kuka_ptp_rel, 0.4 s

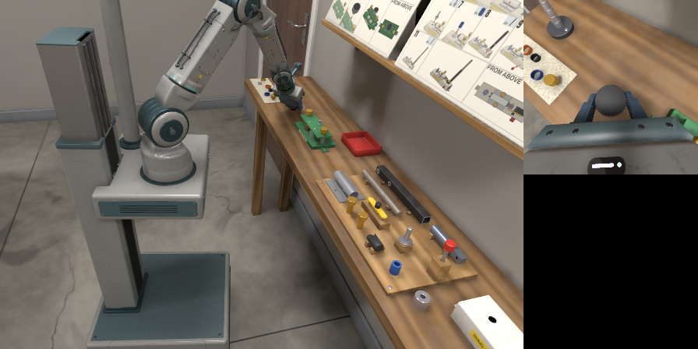R joints -30 34 15 110 36 0 131, 494 430 36, 36 49 -80, 80 -59 -1, 52. Torso joints 447. Base. Camera 248 -942 679, 8 81 -58, 100 -6 6

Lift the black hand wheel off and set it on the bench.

PTP_REL {A1 0.87, A2 1.09, A3 1.11, A4 0.00, A5 -0.23, A6 -1.08, A7 -0.34}
GRIP(42.0)
